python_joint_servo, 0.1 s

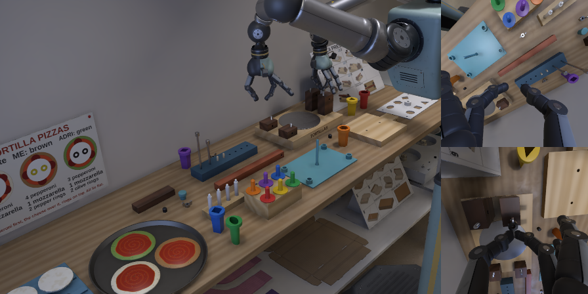R joints 103 17 -119 83 -70 19 -26, 569 -116 178, -8 -2 -100, -100 -1 8, 0, tips 0 -9 144, 23 79 145, 0 6 146, -23 78 145. L joints 141 53 -141 113 -72 22 11, 478 352 308, 0 0 -100, 64 77 0, 20, tips 0 20 145, 23 -103 129, 0 -18 147, -23 -100 131. Torso joints 869. Base. Camera -627 1466 949, 68 -56 -47, -66 -74 -8
right.servo_j([1.797, 0.298, -2.071, 1.443, -1.216, 0.329, -0.446])
right.gripper.move(0.000)
right.move_thumb(0.000, -0.009, 0.144)
right.move_index(0.023, 0.079, 0.145)
right.move_middle(0.000, 0.006, 0.146)
right.move_ring(-0.023, 0.078, 0.145)
left.servo_j([2.456, 0.924, -2.464, 1.980, -1.250, 0.391, 0.196])
left.gripper.move(0.020)
left.move_thumb(0.000, 0.020, 0.145)
left.move_index(0.023, -0.103, 0.129)
left.move_middle(0.000, -0.018, 0.147)
left.move_ring(-0.023, -0.100, 0.131)
torso.move(0.869)
base.move(0.000, 0.000, 0.000)

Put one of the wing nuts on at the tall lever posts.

right.servo_j([1.794, 0.298, -2.074, 1.439, -1.213, 0.327, -0.449])
right.move_thumb(0.000, 0.004, 0.138)
right.move_middle(0.000, -0.014, 0.135)
left.move_thumb(0.000, 0.019, 0.145)
left.move_ring(-0.023, -0.104, 0.128)
base.move(0.000, 0.000, -0.001)
